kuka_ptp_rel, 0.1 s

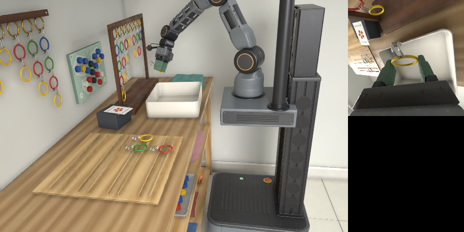R joints 21 20 107 33 50 -33, 512 -87 190, 26 35 -90, -10 -92 -39, 54. Torso joints 469. Base. Camera 99 1367 580, 22 -89 -40, -98 -21 -7

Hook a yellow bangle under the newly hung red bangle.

PTP_REL {A1 2.05, A2 1.20, A3 -1.95, A4 0.49, A5 -1.13, A6 -3.19}
GRIP(49.9)
